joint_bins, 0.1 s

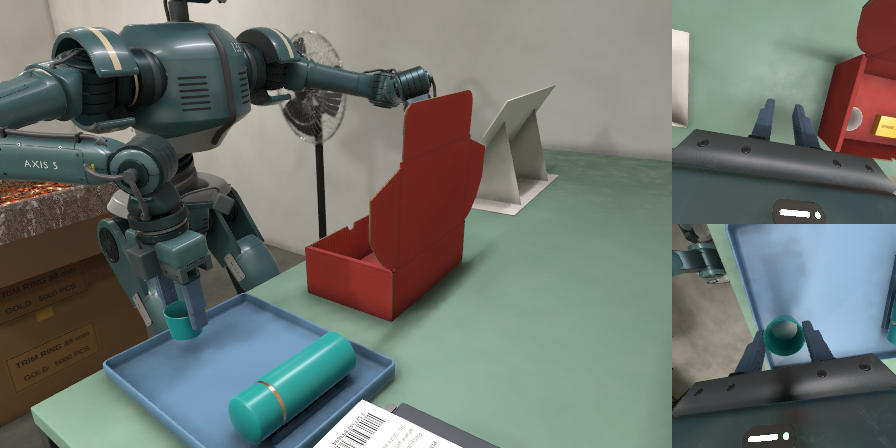R joints 67 71 -76 106 85 -81 -55, 419 -344 65, 0 10 -100, 100 -2 0, 50. L joints 67 54 -67 109 63 -85 50, 508 243 118, 35 -1 -94, -3 -100 0, 26. Torso joints 331. Base. Camera 934 -671 401, -57 74 -35, 80 60 -3

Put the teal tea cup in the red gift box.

133 124 132 129 131 120 133 93 128 128 128 128 128 128 128 60 128 128 128 128
